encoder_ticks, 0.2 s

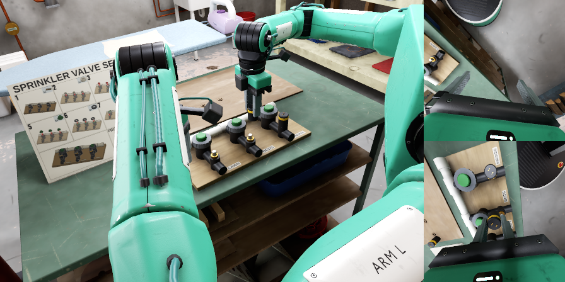R joints 82 36 -76 120 -91 101 -146, 470 -114 147, 0 0 -100, -76 65 0, 29. L joints 103 59 -87 116 103 -100 58, 500 287 239, 0 0 -100, 0 100 0, 110. Torso joints 518. Base. Camera 243 625 629, 35 -71 -61, -92 -39 -8
2977,2463,1187,3416,1008,3202,382,29,3225,2720,1060,3363,3216,909,2706,110,518,0,0,2048

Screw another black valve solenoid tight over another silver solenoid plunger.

2972,2419,1166,3404,985,3187,334,21,3227,2720,1062,3362,3219,906,2707,110,515,0,0,2048
